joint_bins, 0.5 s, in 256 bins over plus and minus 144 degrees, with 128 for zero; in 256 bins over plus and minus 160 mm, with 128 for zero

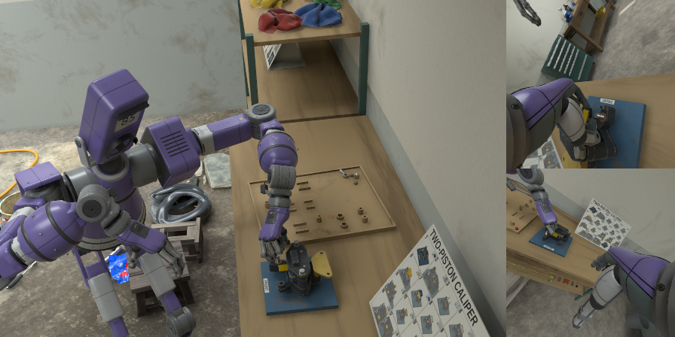R joints 130 42 -65 111 -88 81 -156, 481 -54 1089, 0 1 -100, 67 74 1, 96, tips 15 -12 123, 21 106 124, 4 106 125, -13 107 122. L joints -11 94 40 117 106 -45 -54, 474 302 910, 32 11 -94, -34 94 -1, 15, tips 17 -26 107, 17 -68 108, 6 -43 72, -10 -40 64. Torso joints 344. Base. Camera 1479 -371 2014, -71 43 -55, 56 83 -7

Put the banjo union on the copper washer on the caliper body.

128 128 128 128 128 128 128 255 128 128 128 128 128 128 128 128 128 128 128 128 131 128 130 128 130 124 129 41 128 128 128 128 128 128 128 128 129 128 128 129 128 128 128 128
